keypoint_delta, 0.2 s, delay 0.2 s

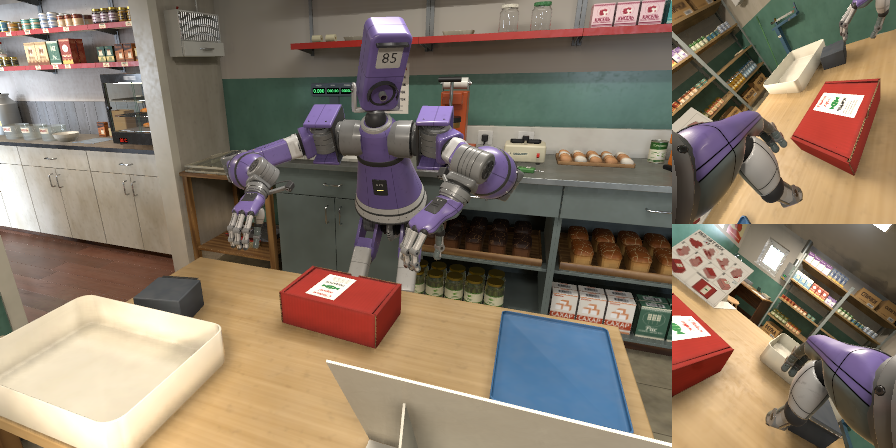R -233 427 1035, -8 94 -34, -20 -35 -92, 62, tips 15 8 125, 21 85 125, 4 85 125, -12 86 122. L 175 396 852, -1 100 1, 87 1 50, 62, tips 15 -8 124, 21 -85 126, 4 -85 125, -13 -86 122. Base. Camera 580, -1 34 94, 100 3 0

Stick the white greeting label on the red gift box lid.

R500500500t500500500i500499500m500500500r500500500 L544492493504499504500500493t500500500i500499500m500500500r500500500 B500500500
